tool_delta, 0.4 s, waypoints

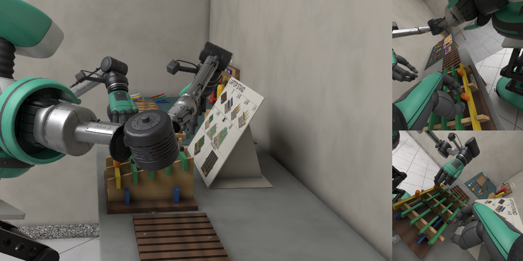R -9 332 1437, -1 100 0, -42 0 91, 22, tips 15 28 125, 23 65 125, 6 65 125, -10 41 66, -22 39 60. L -209 399 1548, 1 100 -7, -35 7 93, 22, tips 15 -28 124, 24 -66 126, 6 -66 125, -10 -40 65, -22 -39 59. Base. Camera 531, 1 23 97, 100 -3 0

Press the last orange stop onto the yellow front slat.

R501501500500500500501t500500500i500499500m500500500r500500499l500500500 L496512515509499500501t500500500i500500500m500500500r500499501l500500500 B500500500
